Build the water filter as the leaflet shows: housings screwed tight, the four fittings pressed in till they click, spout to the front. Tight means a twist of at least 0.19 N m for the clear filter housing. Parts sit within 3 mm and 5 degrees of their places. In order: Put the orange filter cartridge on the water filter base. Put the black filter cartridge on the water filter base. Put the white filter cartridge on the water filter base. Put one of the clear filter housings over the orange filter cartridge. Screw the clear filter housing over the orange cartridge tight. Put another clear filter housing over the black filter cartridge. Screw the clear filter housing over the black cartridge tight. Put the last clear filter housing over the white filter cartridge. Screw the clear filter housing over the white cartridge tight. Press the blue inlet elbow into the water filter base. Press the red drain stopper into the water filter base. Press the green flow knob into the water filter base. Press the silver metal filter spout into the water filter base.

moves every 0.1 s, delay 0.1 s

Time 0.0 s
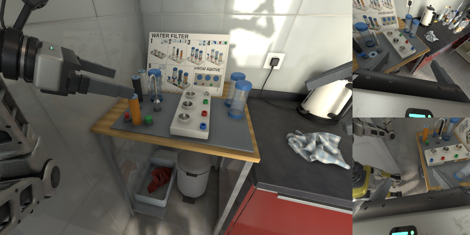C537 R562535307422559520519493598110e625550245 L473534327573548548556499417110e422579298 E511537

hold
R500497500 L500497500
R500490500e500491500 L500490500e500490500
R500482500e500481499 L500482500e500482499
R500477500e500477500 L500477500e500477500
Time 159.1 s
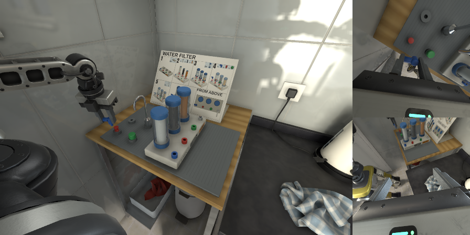C536 R592536267442559556565493576110e617551182 L437587363502598518600500491035e392524296 E541535

L508497468500484500500
L512497470500483500500
L515497472499482500500
L519497473499482500500
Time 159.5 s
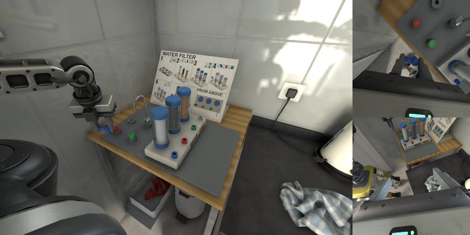C536 R592536267442559556565493576110e617551182 L442585348496598517598500520035e391521291 E541535

L521497474500482500500e502502506
L522497475500481500500e502506510
L522496477499481500500
L524496479499482500500
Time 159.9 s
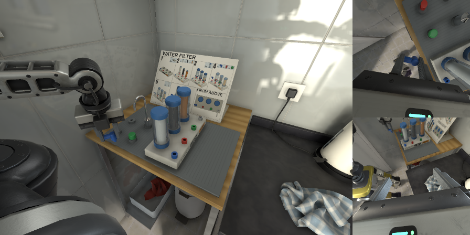C536 R592536267442559556565493576110e617551182 L452584338492598515589500546035e392523295 E541535

L527497482500483500500
L530498486500483500500
L533498490499483499500
L536497495499484499500
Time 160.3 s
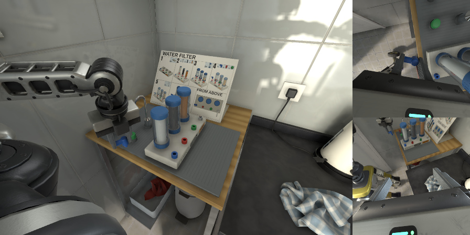C536 R592536267442560556565493576110e617551182 L464583333489598513577500564035e399529310 E541535

L539497499500485500500
L545498503500485500500
L549499506500485500500e556527543
L547504507500486500500e553519533
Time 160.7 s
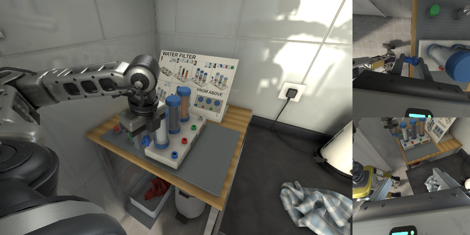C536 R592536267442560556565492576110e617550182 L482582333486599510560501580035e419541330 E541535

L541508507500488500500e544510523
L531514505500491499500e530508513
L522518504501494499500e520508507
L512520502
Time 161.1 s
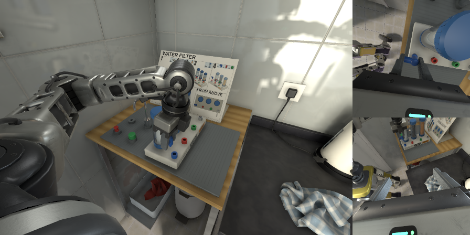C536 R592536267442559556565492576110e617551182 L497588336485598508548500588035e434546337 E541535

L505519501500498500500
L501512500
L500504500
hold
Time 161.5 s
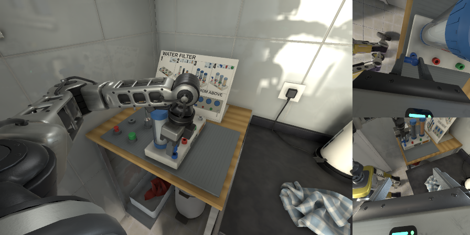C536 R592536267442559556565493576110e617551182 L498592336485598508547500588035e435548337 E541535

hold
hold
L500500500
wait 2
L500504500
L500508500499500500500
L500510500
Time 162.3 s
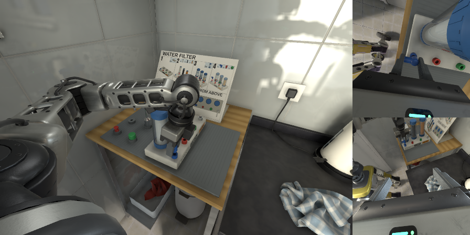C536 R592536267442559556565493576110e617551182 L498594336485599507547501588035e435548337 E541535

L500510500
L500510500
L500510501
L500509500
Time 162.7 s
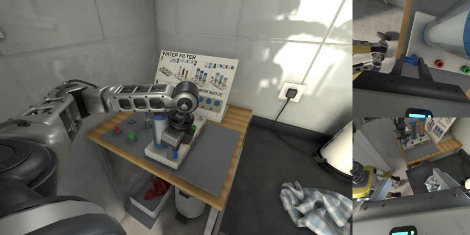C536 R592536267442559556565492576110e617551183 L498597336484599507547501588035e435549337 E541535

L500512500
hold
L500510500
L500504500
L500499500
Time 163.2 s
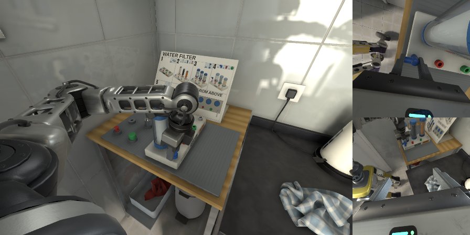C536 R592536267442559556565492576110e617551183 L498598337485598508547500588035e435550337 E541535

L500497500
hold
hold
L500500500500500500500
hold
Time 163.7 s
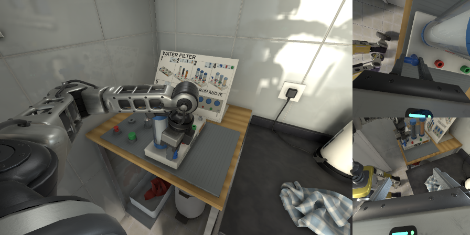C536 R592536267442559556565493576110e617551182 L498598336485599508547500588035e435549337 E541535

hold
hold
L500500500500500500519
hold
hold
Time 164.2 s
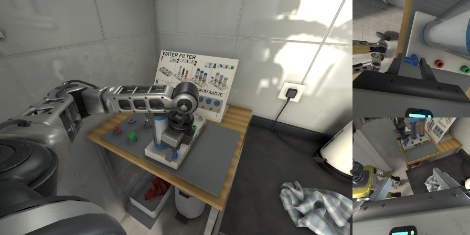C536 R592536267442559556565493576110e617551182 L498598336485598508547500588054e435549337 E541535

hold
L500499500
L501490499499500500500
L502478499
L499475498500501501500
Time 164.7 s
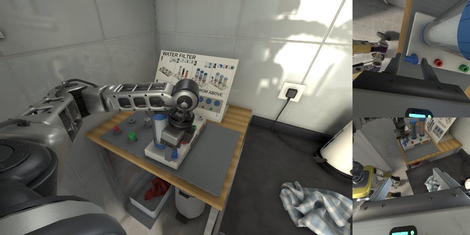C536 R592536267442559556565493576110e617551182 L498593336485599507547501588054e435548337 E541535

L492479497501502501500e496484501
L479484493502503502500
L465487490504504504500
L458492490504507506500
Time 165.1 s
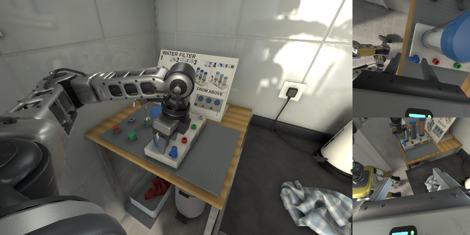C536 R592535267442560556565493576110e617550183 L490584333482598511551500586054e429541335 E541535

L456495493503509506487
L461498498500511506500
L466500503498512506500
L471502507497513506500
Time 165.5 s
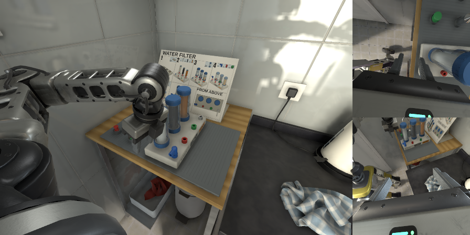C536 R592535267442559556565493576110e617550183 L473583332476596516564503577041e414538327 E541535

L473503510495514506500
L475504513494515507500
L477504515494516507500
L478504517494516506500
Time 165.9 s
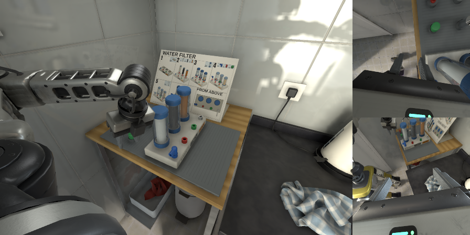C536 R592535267442559556565493576110e617550183 L462585337470594514578516560041e407535320 E541535

L477504518495516506500
L476505521498516505500
L476506525501517504500
L477507528505516502500
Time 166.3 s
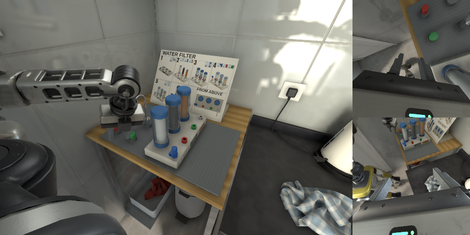C536 R592535267442559556565493576110e617550183 L450587348467592520590524536041e401532313 E541535

L479508529510514500500
L482508528513511498500
L486507526515509496500
L488506525516508495500
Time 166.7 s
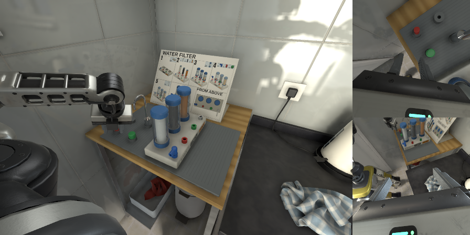C536 R592535267442559556565493576110e617550183 L443590359474588539595517527041e395527304 E541535

L489505524516508494500
L490505523515508494500
L491505522515507495500
L492505518512506496500
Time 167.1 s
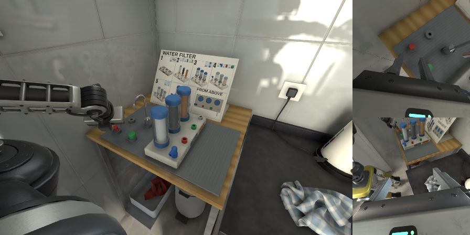C536 R592535267442559556565493576110e617550183 L439593369485578561598505518041e392523296 E541535

L495503513509505496500
L497501507
hold
hold
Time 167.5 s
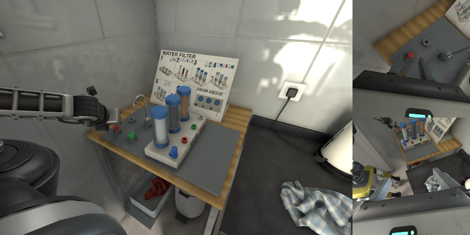C536 R592535267442559556565493576110e617550183 L437594372491574567599500513041e391523294 E541535

hold
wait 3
L500508505
L499516510501500500500
L499520513
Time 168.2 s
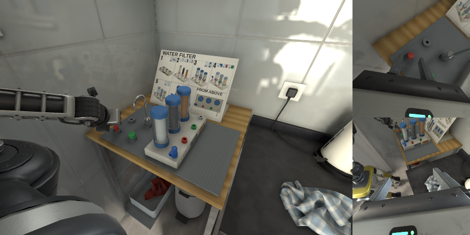C536 R592535267442559556565493576110e617550183 L437597375491573568599500514041e392524296 E541535

L498519512
L498515509
L499511507
hold
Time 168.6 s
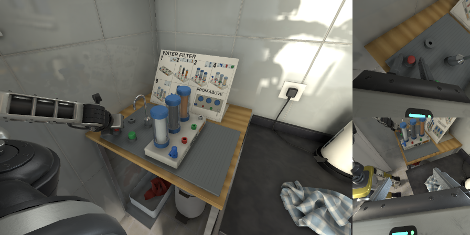C536 R592535267442559556565493576110e617550183 L436604379491573568599500514041e394527301 E541535

hold
L500500500
L500500500500500500460
hold
hold
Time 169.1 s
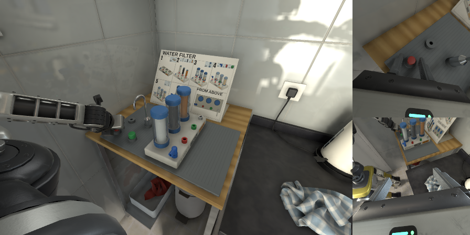C536 R592535267442559556565493576110e617550183 L436604379491573568599500514021e394527301 E541535

hold
hold
hold
L500486500
L501472500
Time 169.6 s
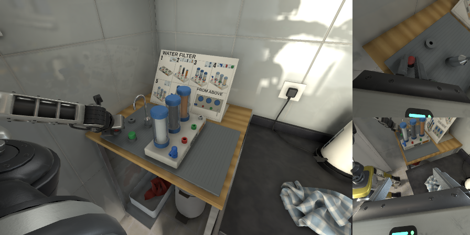C536 R592535267442559556565493576110e617550183 L436602379491573568599500514018e394526300 E541535

L503461499
L505457499e494496486
L510458497
L514461496500501500500
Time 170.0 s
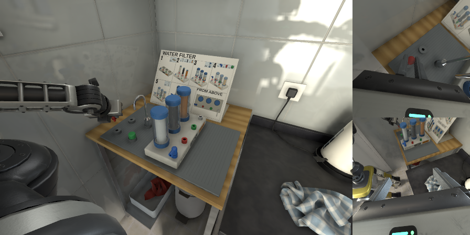C536 R592535267442559556565493576110e617550183 L439585378491573568599500513018e392525295 E541535

L519464494
L524466493500501500500
L529471492500501500500
L533475490500502500500
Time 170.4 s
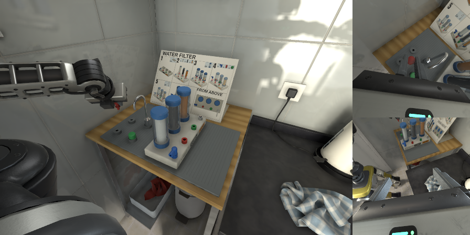C536 R592535267442559556565493576110e617550183 L449570375492573568599500512018e393526298 E541535

L538478488500502500500
L543479487500502500500
L546480487
L548481486500502500500
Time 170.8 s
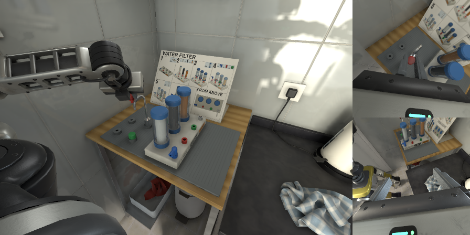C536 R592535267442560556565492576110e617550183 L467561370494573568600500509018e401531313 E541535

L548482485500502500500
L547482485500502500500e550512544
L543485487
L538489488500501500500e543499527
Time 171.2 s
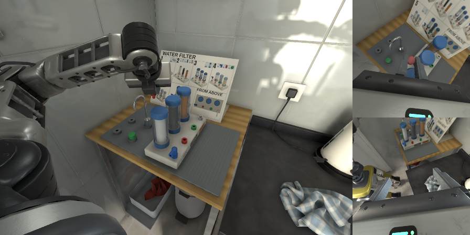C536 R592536267442559556565493576110e617551182 L487553363496573568600500506018e421537332 E541535

L532497490500502500500e534494518
Re500501500 L529503491e526491512
L525512492e520491508
L522519493500501500500e516493506
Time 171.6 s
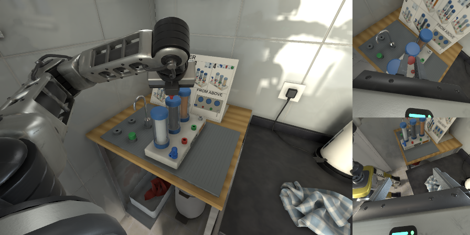C536 R592536267442559556565493576110e616551182 L501556359497573568600500505018e434534338 E541535

L518526494e514497504
L515532495
L512538497
L509544497499501500500
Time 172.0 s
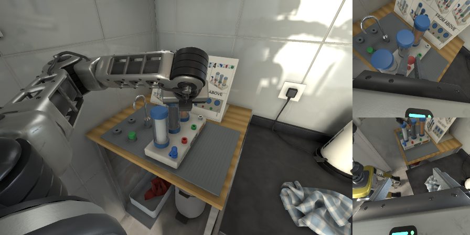C536 R592535267442560556565493576110e617550183 L506567357497573568600500504018e439535340 E541535

L506548498
L504549499
L502541499
L500528499
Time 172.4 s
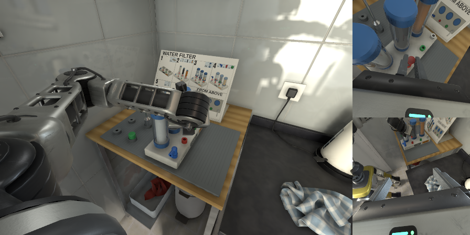C536 R592535267442559556565493576110e617550183 L508587356497573568600501503018e441544339 E541535

L500514500
Le500499500
L500500500
hold
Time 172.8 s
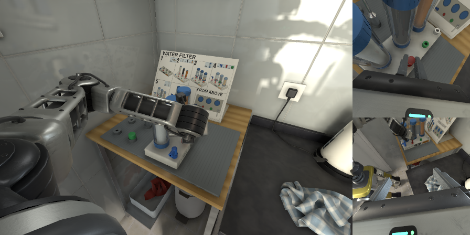C536 R592536267442559556565493576110e617551182 L508591357498573568600500503018e441545339 E541535

hold
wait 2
L500504499
L500508499
L500510499
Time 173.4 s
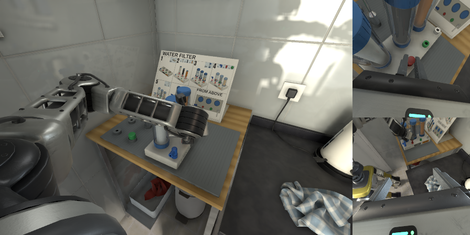C536 R592536267442559556565493576110e617551182 L508593356498573568600500503018e441545339 E541535

L500510500
L500510500
L500509500
L500509500
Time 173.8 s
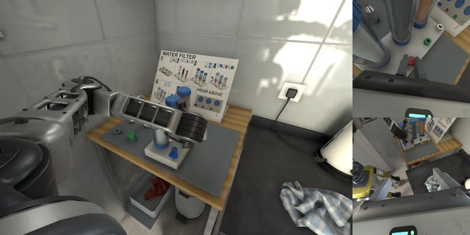C536 R592536267442559556565492576110e617551183 L508596356498573569600500503018e441547339 E541535

L499512500
L499513500
L499512500
L499505500
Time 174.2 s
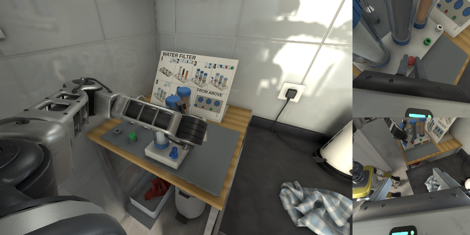C536 R592536267442559556565492576110e617551183 L509597357498572570600499504018e441548340 E541535

L499500500
L500498500
hold
hold
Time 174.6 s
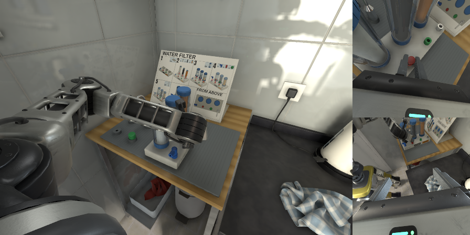C536 R592535267442560556565493576110e617551182 L508596356498574568600500503018e441547339 E541535

hold
L500500500
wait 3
L500500500500500500520
hold
hold
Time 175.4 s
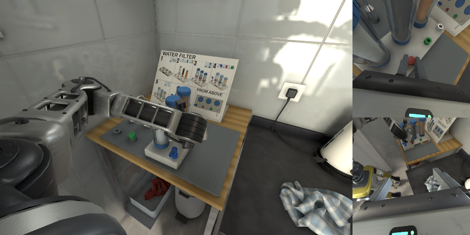C536 R592536267442559556565493576110e617551182 L508596356498573568600500503035e441547339 E541535

hold
L500496497
L499487491499500501500
L498481485497501501500
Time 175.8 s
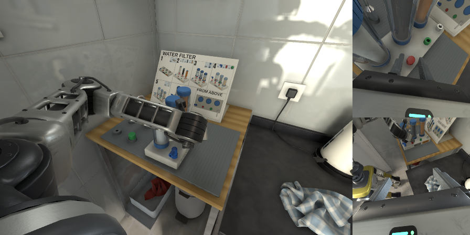C536 R592536267442559556565493576110e617551182 L508594354497574567600500503038e441546339 E541535

L497483483492501501500
L494488483487501501500
L492492483483501502500
L491494483482501502500
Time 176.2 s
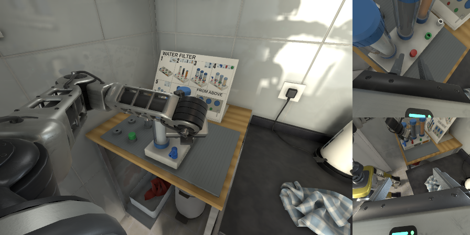C536 R592536267442559556565493576110e617551182 L505588346497586551600503501038e439543339 E541535

L490496484482501502500
L489497485482502501510
L486497488483503500500
L482498490485505499500
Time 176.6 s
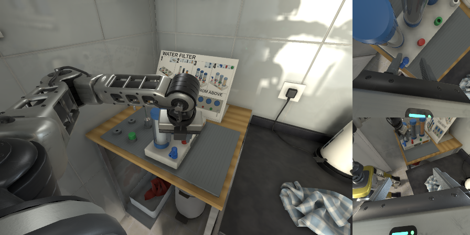C536 R592536267442559556565493576110e617551182 L501586340497595530600504497048e432541337 E541535

L477499493487506497500
L471500496489508495500
L463501499490511493500
L457503502492513492500
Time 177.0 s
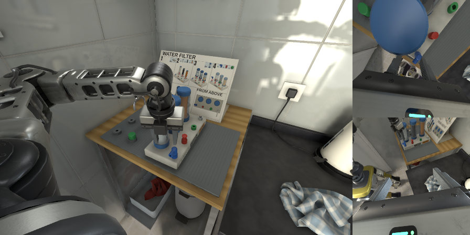C536 R592536267442559556565493576110e616551182 L488586338506599512599496484048e413537326 E541535

L454504506495514490500
L454505508498514489500e456485442
L457505511503514490500e466489445
L463506514507512491500
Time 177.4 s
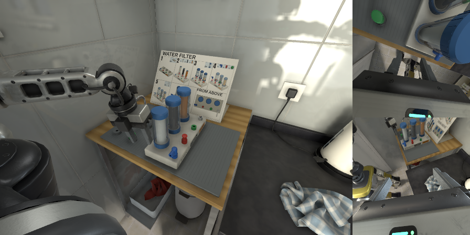C536 R592535267442559556565493576110e617551183 L469588342523597506592480465048e394530302 E541535

L471506515509509493500
L479506514512507495500
L485505515514505496500
L489505515516503496500
